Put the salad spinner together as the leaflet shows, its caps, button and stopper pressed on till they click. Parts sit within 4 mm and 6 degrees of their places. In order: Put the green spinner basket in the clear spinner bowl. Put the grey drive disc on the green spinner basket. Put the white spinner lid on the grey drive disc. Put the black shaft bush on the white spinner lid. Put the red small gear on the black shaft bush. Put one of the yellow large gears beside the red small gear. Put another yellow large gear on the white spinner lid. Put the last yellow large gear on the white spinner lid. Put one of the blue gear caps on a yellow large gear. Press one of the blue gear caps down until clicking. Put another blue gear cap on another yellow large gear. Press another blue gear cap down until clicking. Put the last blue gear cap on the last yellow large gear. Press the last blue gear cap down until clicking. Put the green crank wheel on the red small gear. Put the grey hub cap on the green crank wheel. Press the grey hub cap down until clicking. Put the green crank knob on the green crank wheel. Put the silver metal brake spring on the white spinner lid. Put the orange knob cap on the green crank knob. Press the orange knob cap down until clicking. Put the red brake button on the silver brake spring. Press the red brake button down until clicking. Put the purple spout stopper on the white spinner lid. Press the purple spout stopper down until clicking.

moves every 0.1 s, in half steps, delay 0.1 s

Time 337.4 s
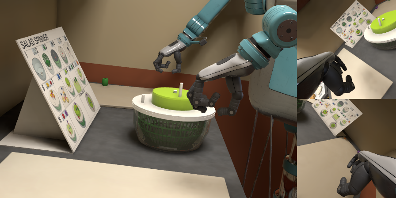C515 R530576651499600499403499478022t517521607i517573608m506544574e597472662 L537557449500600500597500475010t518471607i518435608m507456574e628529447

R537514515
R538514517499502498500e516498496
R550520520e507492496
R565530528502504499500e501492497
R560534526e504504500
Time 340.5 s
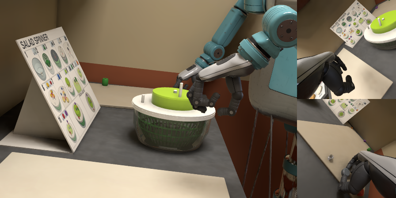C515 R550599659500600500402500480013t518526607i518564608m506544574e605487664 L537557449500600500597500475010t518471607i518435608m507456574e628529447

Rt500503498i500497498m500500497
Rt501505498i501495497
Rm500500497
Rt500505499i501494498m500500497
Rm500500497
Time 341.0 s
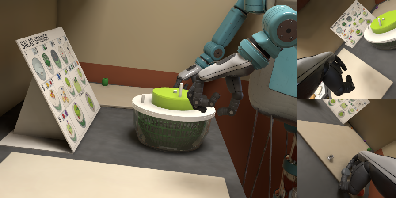C515 R550599659500600500402500480011t518528606i518564607m506544571e605487664 L537557449500600500597500475010t518471607i518435608m507456574e628529447

Rm500500497
Rm501500497
hold
Rm500500497
hold
R496490500m500500497
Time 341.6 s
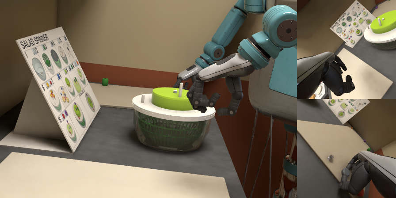C515 R550599659500600500402500480010t517529607i518564608m506544565e605487664 L537557449500600500597500475010t518471607i518435608m507456574e628529447

R490476498
R475464495500494500500
R458458492500490500500m500501499
R433456482500488500500
R415456473500486500500
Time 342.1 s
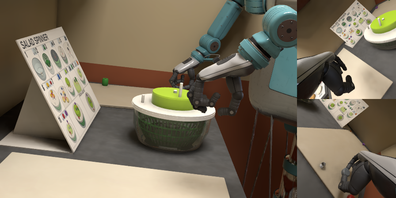C515 R543591658500600501403500475011t517529607i518564608m507544563e600481664 L537557449500600500597500475010t518471607i518435608m507456574e628529447

R408458463500486500500
R406462455500486500500
R409466447498486501500
R412468441498484501500
R419470433500484500500
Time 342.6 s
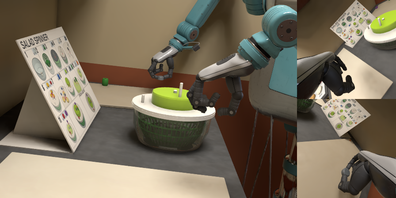C515 R522582649501600500407501464011t517529607i518564608m507545562e580472662 L537557449500600500597500475010t518471607i518435608m507456574e628529447

R425470426500484500500
R433470420501486502500
R441472413501484502500
R449470407499484503500
R460472402498484501500
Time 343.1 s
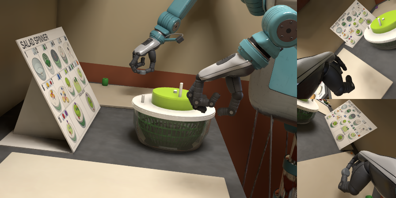C515 R503574629500600501413501451011t517529607i518564608m507545562e564469657 L537557449500600500597500475010t518471607i518435608m507456574e628529447

R470472399500484500500
R479474396500482500500
R487474394498484501500
R494474394498484501500
R503474394498484501500
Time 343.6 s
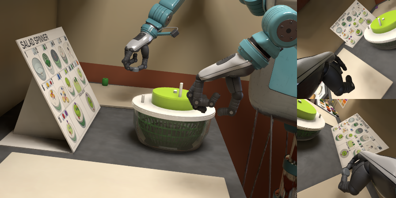C515 R496567599501600500421500438011t517529607i518564608m507545562e554471653 L537557449500600500597500475010t518471607i518435608m507456574e628529447

R512474394500482500500
R518476393500482500500
R523476394498484501500
R529478396498484501500
R533480396500484500500
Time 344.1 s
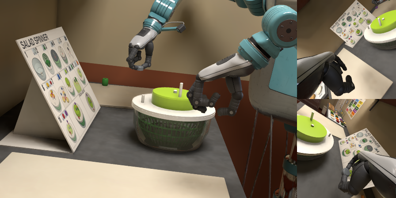C515 R500560571500600500432500427011t517529607i518564608m507545562e546481650 L537557449500600500597500475010t518471607i518435608m507456574e628529447

R538482398500484500500
R541482399498484501500
R546484401500484500500
R550486403500484500500
R554492406500486500500
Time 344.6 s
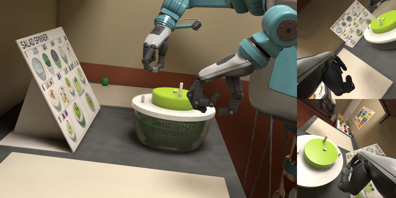C515 R509556548500600500442500419011t517529607i518564608m507545562e533500640 L537557449500600500597500475010t518471607i518435608m507456574e628529447

R554498408500486500500
R550508421500486500500
R541516439500486500500
R529522463500486500500
R515524481498488501500
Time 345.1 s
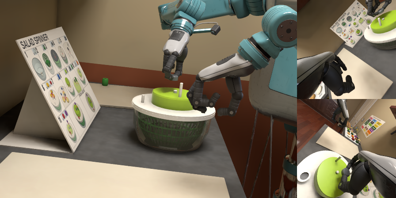C515 R523557525500600501454501411011t517529607i518564608m507545562e525518620 L537557448500600500597500475010t518471607i518435608m507456574e628529447

R506518495t501504498
R502508499500498500500
hold
hold
hold
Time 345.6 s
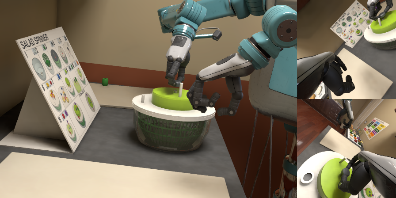C515 R524560524500600500458500409011t518529606i518564608m507545562e525520618 L537557449500600500597500475010t518471607i518435608m507456574e628529447

hold
R500504500
R500508500499500498500
R502510499
R500510500
R500510500
R500508500
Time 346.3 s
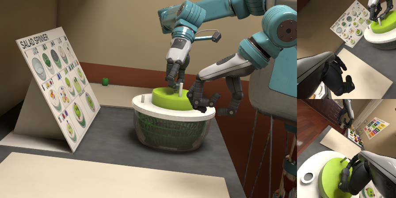C515 R525562524501600500458500409011t518529606i518564608m507545562e525521618 L537557449500600500597500475010t518471607i518435608m507456574e628529447

R500508500
R500508500
R500510500
R502508499
hold
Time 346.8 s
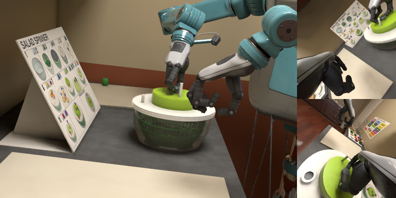C515 R524564524500600500458500409011t518529606i518564608m507545562e526521618 L537557449500600500597500475010t518471607i518435608m507456574e628529447

hold
R500500500
hold
Rt500503499i501495498
Rt500501500i500498500
R500502500t500499500i500501500
Rt500498500i500501500
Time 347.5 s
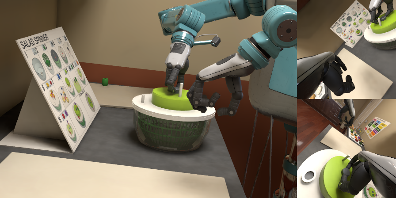C515 R525565524501600500458500409011t518529607i518564608m507545562e526522618 L537557449500600500597500475010t518471607i518435608m507456574e628529447

Rt500498500i500502500
Rt500497500i500502500
R500498500t499494500i499506500m500500502
R500490500i499506499m500499506
R498478496m500498507
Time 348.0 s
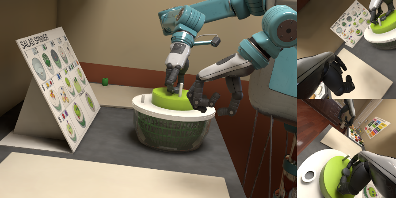C515 R525564524501600500458500409019t518523607i517569608m507545564e526522618 L537557449500600500597500475010t518471607i518435608m507456574e628529447

R495476485t499499500m500499507
R492480470m500500506e487498469
R491492469e488502468
R491502478
R496508488m500500501
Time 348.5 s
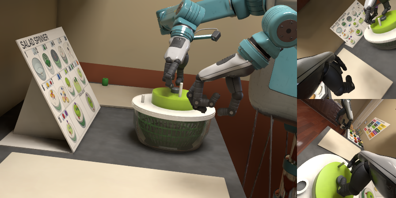C515 R523560518501600500458500409022t517521607i517572607m507543573e524521613 L537557448500600500597500475010t518471607i518435608m507456574e628529447

R498510496
R500514500
R501516502
R501520502
R501526502
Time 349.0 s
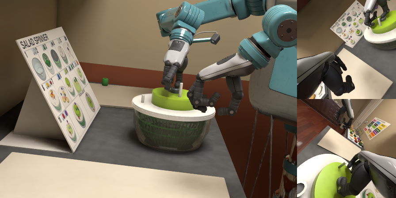C515 R523562518500600500458500409021t516522605i517572607m507543574e524523612 L537557449500600500597500475010t518471607i518435608m507456574e628529447

R499530503
R499534503
R499536503
Rt502498503
Rt502497504
Rt503496504
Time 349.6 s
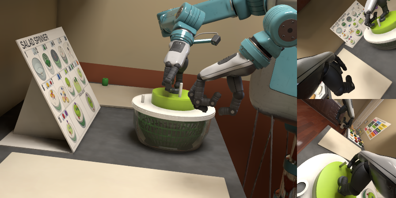C515 R523563518500600500458500409020t515523604i517572607m507543574e524523612 L537557449499600500597500475010t518471607i518435608m507456574e628529447

Rt503496505
R498516501t503495505
R497486499
R496470497t503495505
R499474498t501498502
Rt499502498
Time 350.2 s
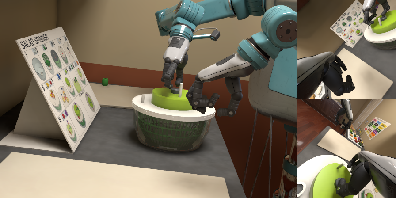C515 R522560517501600501458501409024t518519609i517572607m507543574e523522611 L537558448500600500597500475010t518471607i518435608m507456574e628529447

hold
hold
R500500500
hold
Re504512498
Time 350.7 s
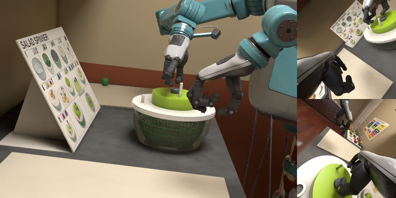C515 R523559518501600500458500409022t517521607i517572607m507543574e523522611 L537557449500600500597500475010t518471607i518435608m507456574e628529447

Re513536496
Re523556488
Re530564483
R500500500e534568479
Re538568474
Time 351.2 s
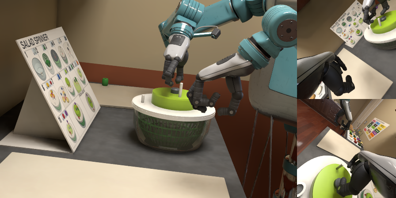C515 R523559518501600500458500409022t517521607i517572607m507543574e527531610 L537557449500600500597500475010t518471607i518435608m507456574e628529447

Re544568467
Re547568461
Re551566454
Re555560448
Re559554444
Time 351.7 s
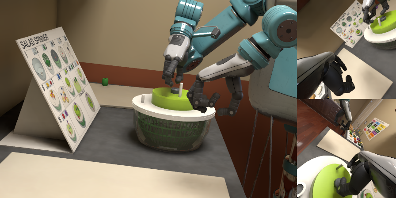C515 R523559518501600500458500409022t517521607i517572607m507543574e539549601 L537557449500600500597500475010t518471607i518435608m507456574e628529447

Re556546443
Re537528462
hold
hold
hold
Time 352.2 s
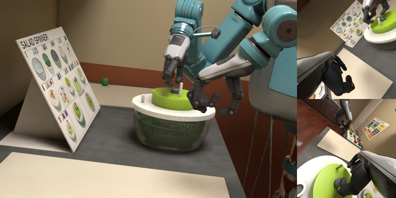C515 R523559518501600500458500409022t517521607i517572607m507543574e549558590 L537557449500600500597500475010t518471607i518435608m507456574e628529447

R500500500
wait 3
R497490508500506500500
R493476521500514500500e488492508
R480478550500520500500e481486543
R470494582500520500500e493490575
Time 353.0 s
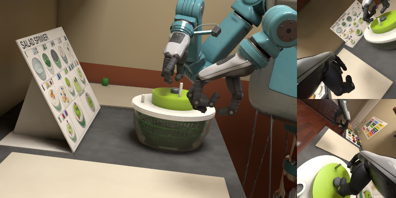C515 R522557519500600500455500411022t517521607i517572607m507543574e548557591 L537557449500600500597500475010t518471607i518435608m507456574e628529447

R464506603500522500500
R463508606500522500500
R463508604500524500500
R461508605502524499500
R462510606502524499500
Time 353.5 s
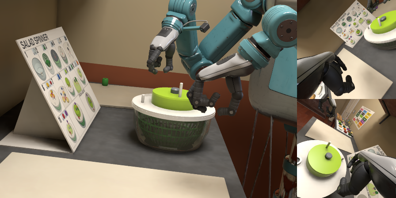C515 R513557544500600499437500422022t517521607i517572607m507543574e552556611 L537557449500600500597500475010t518471607i518435608m507456574e628529447

R462510606503524501500e544498552
R463510604501526502500e544500543
R463510604500526500500e540500536
R462510606502526499500
R462510606503526501500
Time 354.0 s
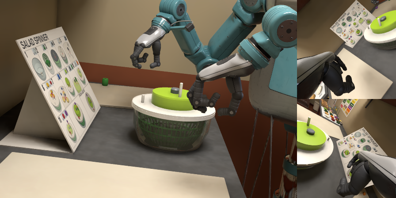C515 R503559571501600499421500438022t517521607i517572607m507543574e562556625 L537557449500600500597500475010t518471607i518435608m507456574e628529447

R463510604503526501500
R463512604500528500500
R463512604500528500500
R463514606503526501500
R461512605503526501500
